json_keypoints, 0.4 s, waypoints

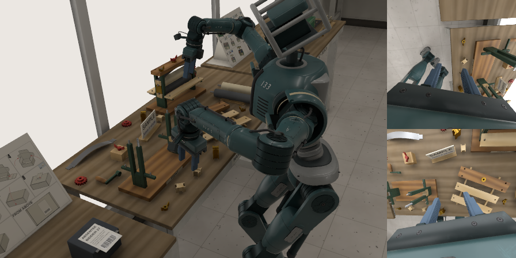R 392 -320 308, 23 0 -97, -35 -94 -8, 56. L 387 236 239, 9 -20 -98, 68 -70 20, 48. Base. Camera 321 1285 986, 3 -86 -51, -100 -1 -5
{"right": {"points": [364.7, -319.8, 424.8, 404.9, -284.3, 310.9, 378.7, -355.3, 304.9]}, "left": {"points": [376.6, 259.7, 356.3, 409.9, 212.2, 245.9, 363.7, 260.0, 232.3]}, "base": [0.0, 0.0, 0.000]}

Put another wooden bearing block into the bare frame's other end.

{"right": {"points": [364.7, -320.0, 424.8, 404.9, -284.5, 311.0, 378.7, -355.5, 304.9]}, "left": {"points": [378.7, 230.4, 319.0, 417.2, 189.6, 207.6, 350.0, 197.7, 202.2]}, "base": [0.0, 0.1, 0.000]}
